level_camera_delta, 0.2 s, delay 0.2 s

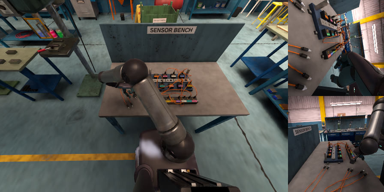R -94 626 404, 33 83 -46, 90 -12 42, 10, tips 15 29 124, 15 65 126, 6 43 74, -10 40 66, -21 39 60. Base. Head 0 57. Camera 763, 0 84 54, 100 0 0

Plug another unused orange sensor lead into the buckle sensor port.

R481585500474496503499t500500500i500500500m500500500r500500500l500500499 B500500500
